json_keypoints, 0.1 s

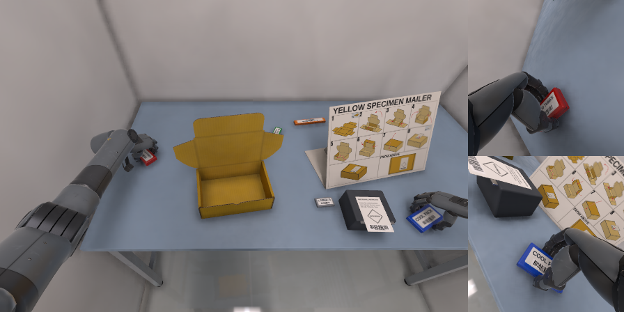R 450 -632 799, 1 0 -100, 89 46 1, 53, tips 17 9 124, 26 78 125, 6 78 125, -15 79 121. L 718 359 800, 25 23 -94, -75 66 -3, 45, tips 17 -13 124, 26 -74 125, 6 -75 125, -15 -71 121. Base. Head 0 50. Camera 128 0 1494, 64 0 -77, 0 -100 0
{"right": {"points": [448.7, -632.3, 918.7, 417.2, -648.8, 798.4, 482.0, -614.7, 799.0], "thumb": [17.0, 8.7, 123.8], "index": [26.4, 78.4, 124.5], "middle": [5.6, 78.5, 124.7], "ring": [-15.4, 78.9, 121.2]}, "left": {"points": [687.9, 331.0, 912.5, 693.3, 380.2, 798.4, 741.9, 337.0, 800.7], "thumb": [17.2, -13.2, 123.7], "index": [26.0, -74.0, 124.8], "middle": [5.6, -75.5, 124.6], "ring": [-14.8, -71.4, 120.8]}, "base": [0.0, 0.0, 0.000], "head": [0.001, 0.872]}

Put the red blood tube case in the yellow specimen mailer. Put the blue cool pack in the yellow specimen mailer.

{"right": {"points": [448.8, -632.6, 945.4, 424.1, -645.5, 825.1, 475.5, -618.6, 825.7], "thumb": [17.9, 25.4, 122.8], "index": [25.4, 68.4, 123.5], "middle": [5.6, 72.1, 123.7], "ring": [-15.4, 76.5, 121.2]}, "left": {"points": [688.3, 331.3, 934.9, 699.3, 375.8, 821.1, 737.0, 342.3, 822.9], "thumb": [18.2, -30.9, 120.8], "index": [25.0, -64.3, 122.9], "middle": [5.6, -68.9, 122.8], "ring": [-15.0, -69.4, 121.0]}, "base": [0.1, 0.0, -0.001]}
